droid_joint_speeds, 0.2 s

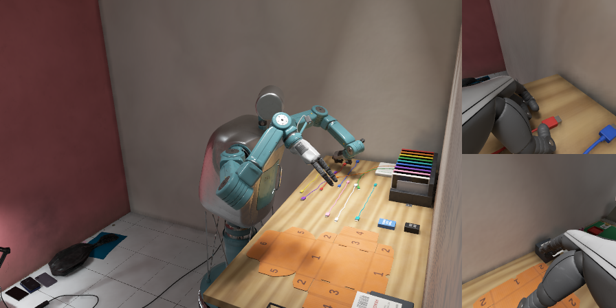R joints 106 64 -43 132 -112 114 -62, 505 -297 314, 51 35 -79, 57 -82 0, 96, tips 15 -12 123, 21 106 124, 4 106 125. L joints 124 74 -133 106 -106 113 36, 364 568 16, 8 61 -79, 99 -13 0, 14, tips 17 -26 106, 18 -68 107, 6 -43 74. Torso joints 156. Base. Camera 807 -1431 804, -47 81 -34, 87 49 -5

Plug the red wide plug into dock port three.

[0.00, 0.00, 0.00, 0.01, 0.01, 0.01, 0.01, 0.00, 0.000, 0.000, 0.000, 0.000, 0.000, 0.000, 0.000, 0.000, 0.000, -0.18, -0.14, 0.03, -0.39, 0.19, -0.15, 0.06, 0.85, 0.000, 0.000, 0.000, 0.000, 0.000, 0.000, 0.000, 0.000, 0.000, 0.000, 0.000, 0.000, 0.00]
